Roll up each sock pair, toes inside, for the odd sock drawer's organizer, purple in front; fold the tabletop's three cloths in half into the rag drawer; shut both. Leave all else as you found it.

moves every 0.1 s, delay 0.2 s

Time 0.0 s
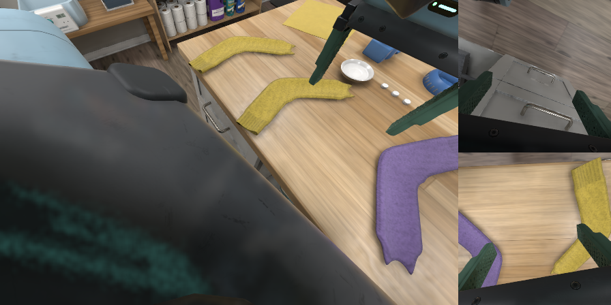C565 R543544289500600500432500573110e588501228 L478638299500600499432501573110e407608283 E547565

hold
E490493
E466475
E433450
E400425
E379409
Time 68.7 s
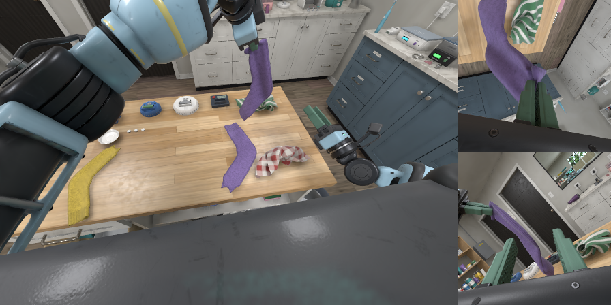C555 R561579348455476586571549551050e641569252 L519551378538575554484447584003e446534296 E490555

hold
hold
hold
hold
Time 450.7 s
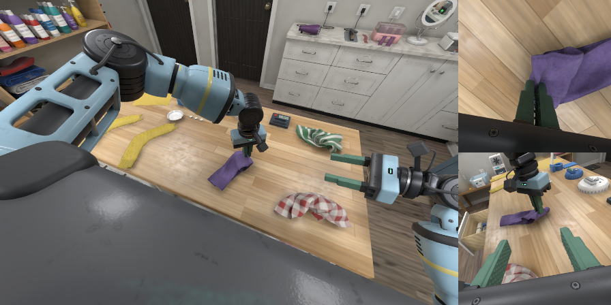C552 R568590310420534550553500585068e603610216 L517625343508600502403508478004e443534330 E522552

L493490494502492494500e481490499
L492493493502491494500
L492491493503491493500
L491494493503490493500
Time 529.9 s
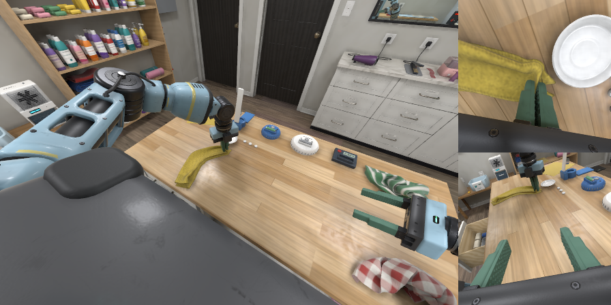C547 R580592296430534563567500574068e598612197 L495634378504600502591496540003e433546339 E532547

L497491498505500488500
L496492498505500488500
L496493498505500488500
L496495497505500487500
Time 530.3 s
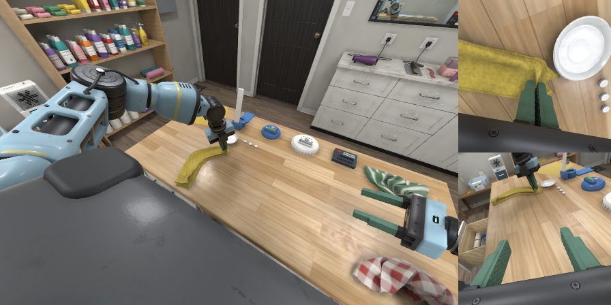C547 R581592296430534563567500574068e598612197 L494631378520598509589478539003e421544337 E532547

L494496497505500487500
L493496497506500487500
L493496497506500487500
L493497497505500488500
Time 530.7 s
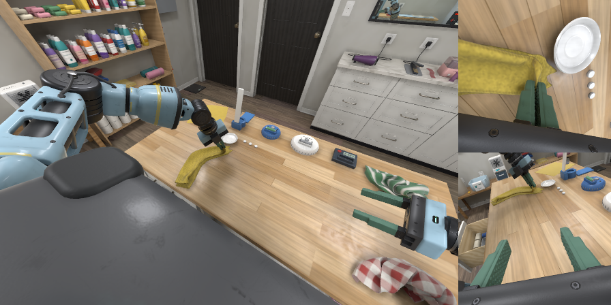C547 R581592296430534563567500574068e598612197 L492629377538591517583459537003e409546332 E532547

L494499497505500488500
L494501497505500489500
L493502497505500490500
L493502497504500490500
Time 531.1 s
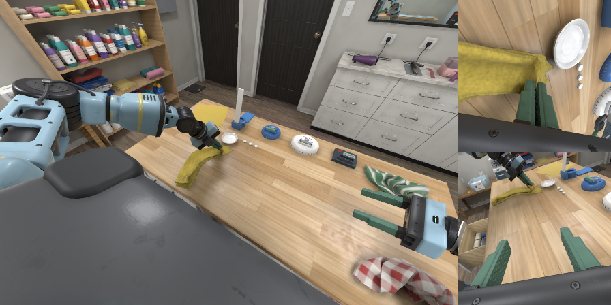C547 R581592296430534563567500574068e598612197 L489628375554581524574441533003e399548327 E532547

L492503497504500490500
L493503497504500491500
L493504497504500492500
L494505496503501493500
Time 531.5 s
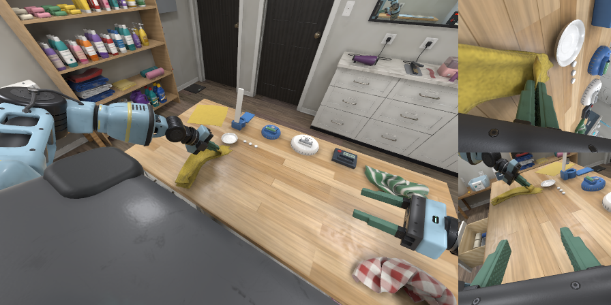C547 R581592296430534563567500574068e598612197 L486629374565571529565429529003e393550323 E532547

L494504497502501494500
L495503499502500496500
L497502499501499498500
L499501500
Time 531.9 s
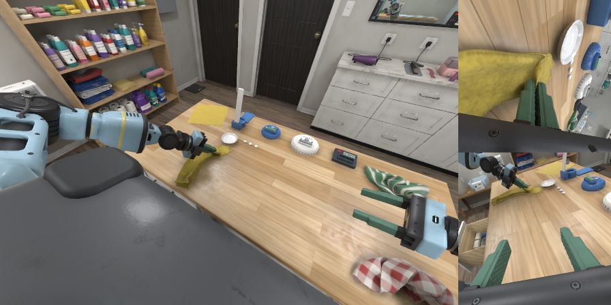C547 R581592296430534563567500574068e598612197 L483630373571563531557422525003e390552321 E532547

hold
hold
hold
L500500500500500500510
L500499499500501500504
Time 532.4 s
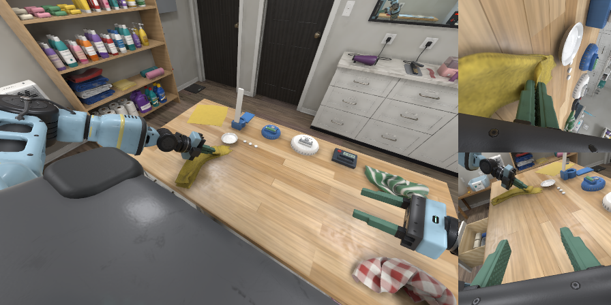C547 R581592296430534563567500574068e598612197 L483631372572562532556421525003e390552321 E532547

L500499499500501499508
hold
L500500500500500500500
hold
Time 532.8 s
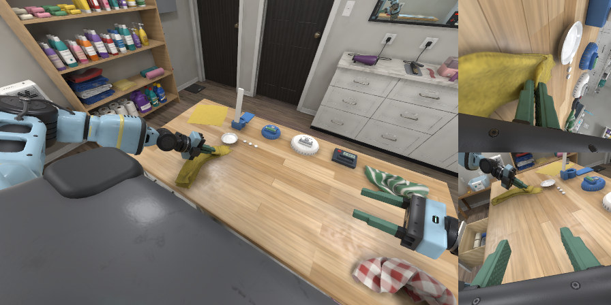C547 R581592296430534563567500574068e598612197 L483631372572562532556421525005e390553320 E532547

L500499500500500500507
L498499499
L496498498500500501503
L494498497
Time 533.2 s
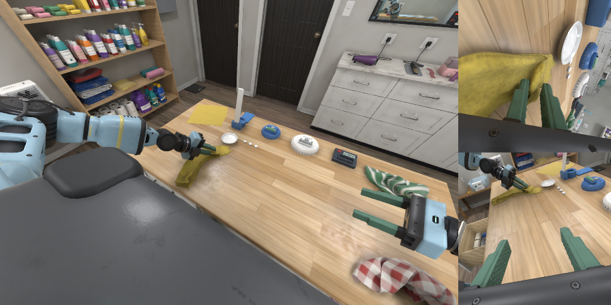C547 R581592296430534563567500574068e598612197 L483630372572562532556421525018e389553320 E532547

L492497497499500502500
L492496497498500503500
L495495497498500505503
L497495498497500508500
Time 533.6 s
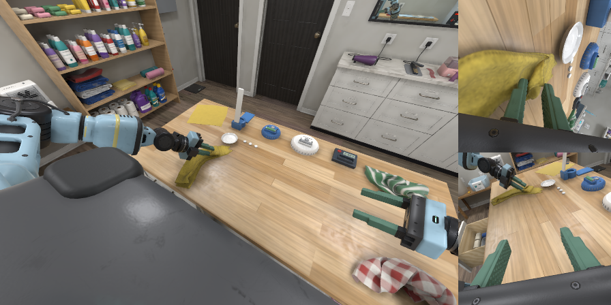C547 R581592296430534563567500574068e598612197 L480629371571564531558423526021e387551318 E532547

L500495500495500511503
L503494501493500514500
L504493502493500516503
L504493502493500516500
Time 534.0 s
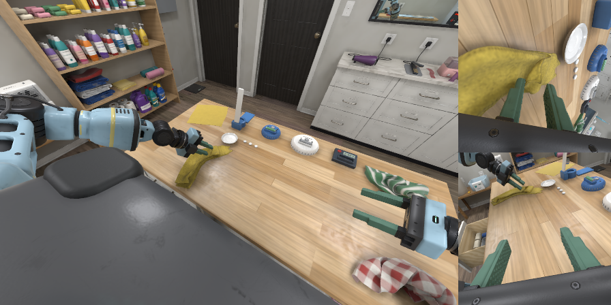C547 R581592296430534563567500574068e599612197 L479627370561574527568433530027e389549320 E532547

L505494502493500515500
L506495503494499514500
L508497504494500513500
L510499505495500512500e530491518
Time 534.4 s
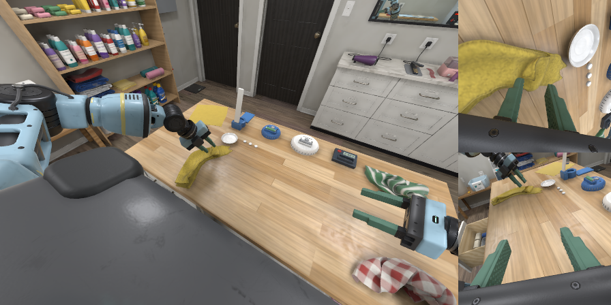C547 R581592296430534563567500574068e598612197 L481624371543589518581454536030e397546326 E532547

L513501505496500511500
L514502506496500510500
L513503506496500509500
L513503506496500509500
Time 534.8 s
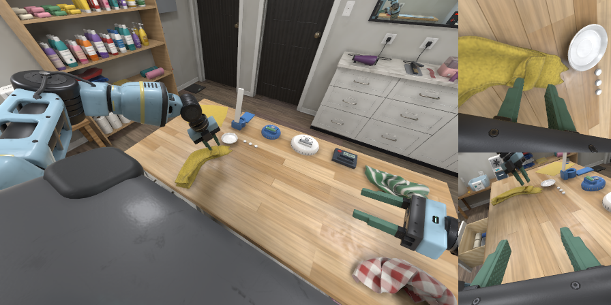C547 R580592296430534563567500574068e598612197 L486624373526596512588471539030e409543333 E532547

L513503506496500509500
L514502506496500509500
L514502505496500509500
L512502505497500508500
